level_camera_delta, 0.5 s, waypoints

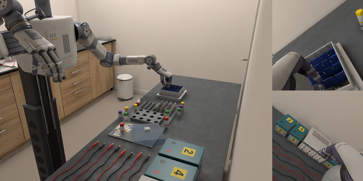R -277 209 652, 0 100 0, 89 0 -45, 96, tips 15 -12 123, 21 106 124, 4 106 125, -13 107 122, -28 104 102. L 207 570 1438, 10 99 -5, -94 11 33, 0, tips 15 -38 124, 17 -53 126, 7 -45 63, -10 -42 56, -22 -42 51. Base. Camera 632, -1 38 92, 100 1 0

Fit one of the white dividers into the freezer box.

R500500500 L486467455501503503505t500505501i499492500m499500508r500500506l500502506 B500500500
